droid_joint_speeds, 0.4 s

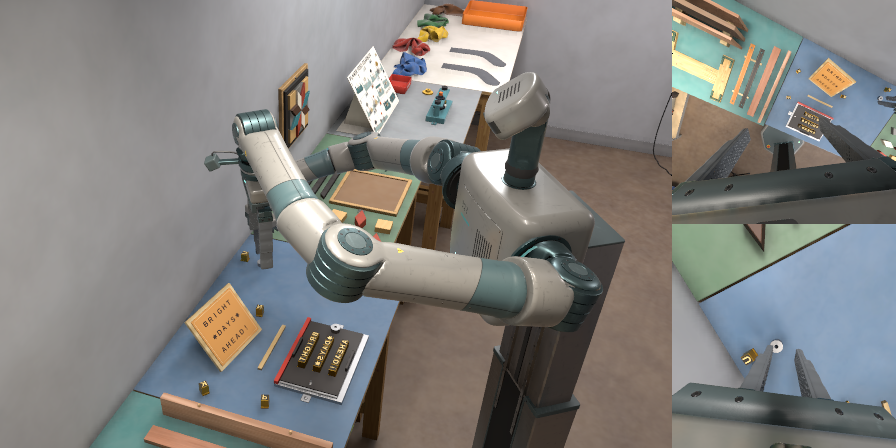R joints 21 68 -35 71 -106 72 -29, 475 -694 57, 0 1 -100, -40 92 1, 41. L joints 107 1 -80 79 105 -103 81, 570 -103 544, 0 0 -100, 0 -100 0, 128. Torso joints 935. Base. Camera 729 989 1359, -23 -79 -57, -96 26 3

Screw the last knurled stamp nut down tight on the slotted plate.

[0.04, -0.02, -0.01, -0.09, 0.00, -0.01, -0.17, 0.68, 0.00, 0.00, 0.00, 0.00, 0.00, 0.00, 0.00, 0.00, 0.000, 0.000, 0.000, 0.000]
